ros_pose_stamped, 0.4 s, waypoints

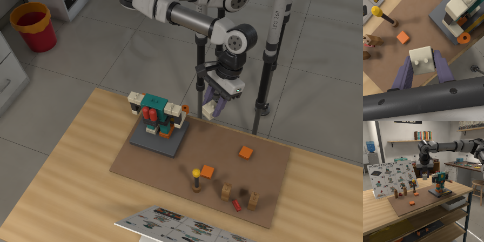R 687 92 204, 35 -20 -92, -50 -87 -1, 35. Base. Camera 1264 283 1025, -51 -26 -82, -39 92 -5
pose: {position: {x: 0.6873, y: 0.0915, z: 0.2037}, orientation: {x: 0.945, y: -0.254, z: 0.199, w: 0.050}}
gripper: {position: 0.0350}
base: {forward: 0.0000, left: 0.0000, turn_left: 0.000}

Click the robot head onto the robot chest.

pose: {position: {x: 0.6985, y: 0.0281, z: 0.2330}, orientation: {x: 0.864, y: -0.459, z: 0.184, w: 0.097}}
gripper: {position: 0.0014}
base: {forward: 0.0000, left: -0.0001, turn_left: 0.000}
